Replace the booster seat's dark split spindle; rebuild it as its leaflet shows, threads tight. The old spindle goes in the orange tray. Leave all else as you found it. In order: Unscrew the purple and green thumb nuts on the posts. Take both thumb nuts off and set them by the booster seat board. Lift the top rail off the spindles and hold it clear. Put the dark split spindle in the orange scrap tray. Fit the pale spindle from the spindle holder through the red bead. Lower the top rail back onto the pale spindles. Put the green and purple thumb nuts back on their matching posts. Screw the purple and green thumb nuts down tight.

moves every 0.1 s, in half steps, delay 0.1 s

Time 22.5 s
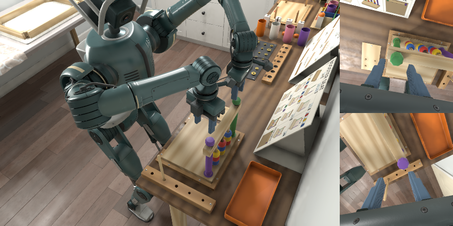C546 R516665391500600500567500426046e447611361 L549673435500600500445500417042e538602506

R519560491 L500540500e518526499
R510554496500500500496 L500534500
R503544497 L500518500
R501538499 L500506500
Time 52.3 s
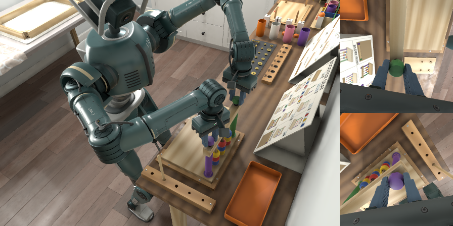C546 R520679389501600500418501442029e453634355 L549679434500600500425500566029e541606507

hold
R500498500500500500500
hold
R500496500 L500496500
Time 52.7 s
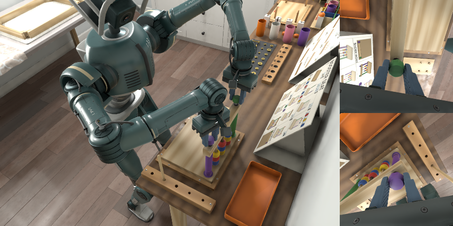C546 R520679389500600500418500442029e453634355 L549679434500600500424500565029e541606507

R499480501 L500480500
R494464506 L493464504
R467470526 L463472522500510500500
R435492548 L428492541500520500500
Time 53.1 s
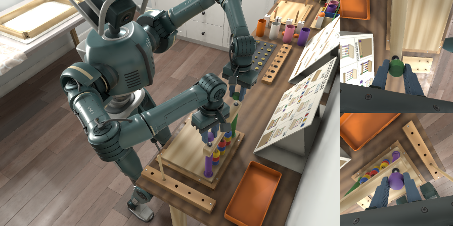C546 R517674391500600500418500442029e452631355 L546674436500600500426500567029e539604509

R417508560 L408510552500530500500
R414520563e469500485 L405520551501538501500
R421544559e476510487 L413542547501542501500
R432568548e485522490 L425566541500542503500
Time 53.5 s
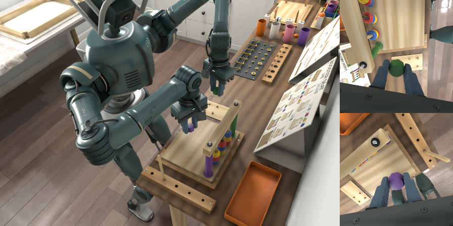C546 R500678403501600499418500442029e445632352 L527678446501600500445501584029e539601517

R453590534e493536490 L448588530500542503500
R470602520 L468600519501542501500
R484610510 L484608510500542500500
R493612504 L491612505499540501500e522548457
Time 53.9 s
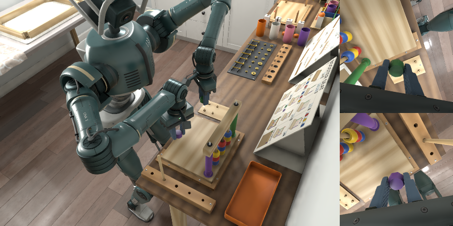C546 R493699408500600500418500442029e445641350 L520699451500600500473500596029e543609512

R497608503500500500500 L497610503499534501500
R499602501 L499604501500526500500e524564461
R499582499 L500584500500516500500e525572477
R499560499 L500560500e523566495
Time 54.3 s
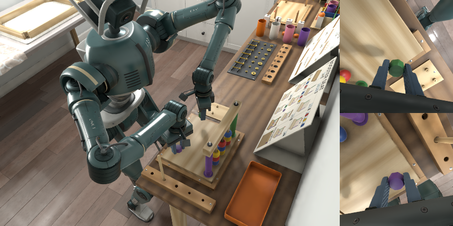C546 R493720409500600500418500442029e446652350 L519720451499600500492500600029e548622505

R500542500 L500542500499500499500e517554500
R499532501 L500532500e510538499
R500518500 L501518499
L500506500
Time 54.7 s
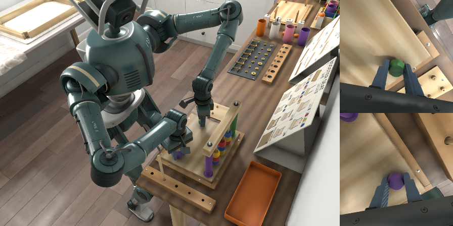C546 R493726409500600500418500442029e446656351 L519727451500600500493500600029e550630505

hold
hold
R500504500499500501516 L500502500501500501516
hold
R500500500500500500500 L500502500500500500500
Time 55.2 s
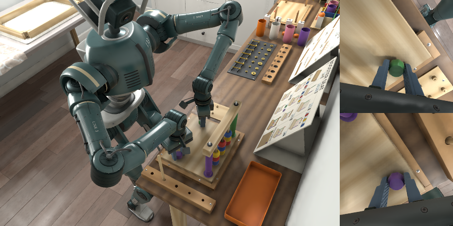C546 R493727409500600500418500442039e447656351 L519727451500600500492500600036e550630504

hold
L499488501
L500470500
L501444499
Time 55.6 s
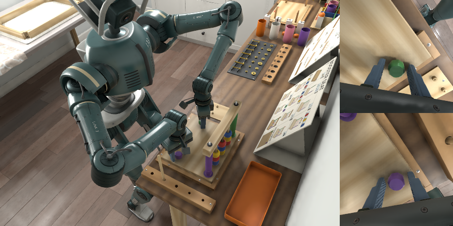C546 R493727409500600500418500442045e447656351 L519726451500600500493500600045e550628505

L503420494
R500488500 L503406492500494500500
R501470499 L505400487500484500500
R507442502500494500495 L506400486500474500500e480444522
